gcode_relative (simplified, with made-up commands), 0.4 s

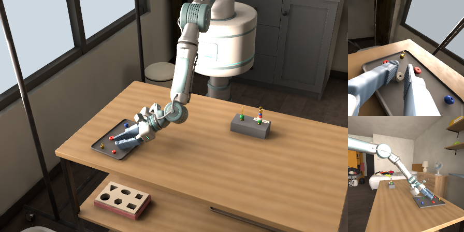R 817 33 24, 55 -71 -45, -76 -64 8, 19. Base. Camera 1719 968 989, -67 -49 -56, -58 82 -3

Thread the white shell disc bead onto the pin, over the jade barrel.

G91 G1 X-6.9 Y6.7 Z16.7 A0.0 B0.1 C0.5 S16.7
